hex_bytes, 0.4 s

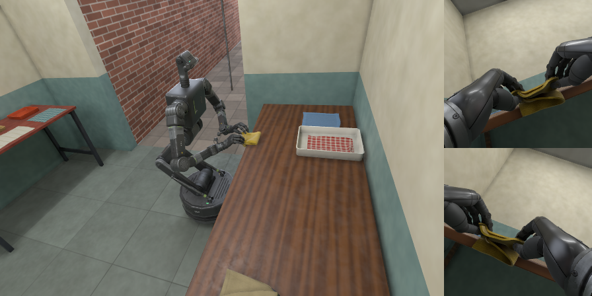R 15 961 1411, 94 32 11, 33 -94 -11, 0, tips 15 44 122, 18 60 126, 4 58 125, -13 50 122, -28 52 109. L 43 961 1499, 69 31 -65, -33 94 10, 0, tips 14 -45 122, 25 -56 126, 5 -59 126, -12 -50 122, -27 -52 109. Base. Camera 986, -8 58 81, 99 13 0

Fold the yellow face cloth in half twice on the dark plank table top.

800800800800800800FFF8008008008008008008008008008008008008008008007FB7DC8068017F6818FFF7C79A68D381D7148607F47958338007A28008007AE800800800800
